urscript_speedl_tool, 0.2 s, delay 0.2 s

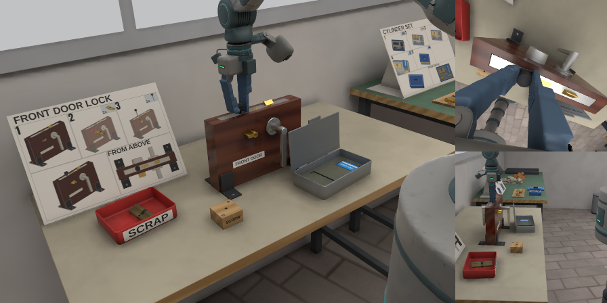R 15 375 1033, 0 100 -1, 75 0 66, 23. Camera 1379, -3 44 90, 100 7 0

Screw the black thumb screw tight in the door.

speedl(in_tool([0.003, 0.003, 0.003, 0.02, -0.01, -0.61]), a=5)
rq_move(147)
